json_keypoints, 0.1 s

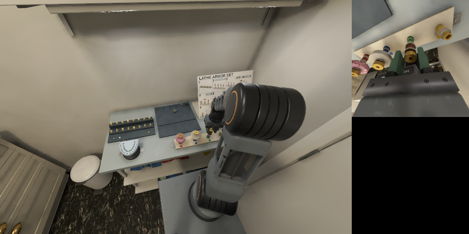R 359 -152 100, 0 0 -100, -23 -97 0, 34. Base. Camera 16 148 664, 65 -16 -75, -24 -97 0
{"arm": {"points": [359.4, -151.7, 220.2, 365.6, -125.8, 100.2, 353.2, -178.0, 100.3]}, "base": [0.0, 0.0, 0.000]}

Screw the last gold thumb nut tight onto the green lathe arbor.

{"arm": {"points": [359.2, -151.8, 220.0, 352.4, -126.1, 100.0, 366.1, -177.9, 100.1]}}
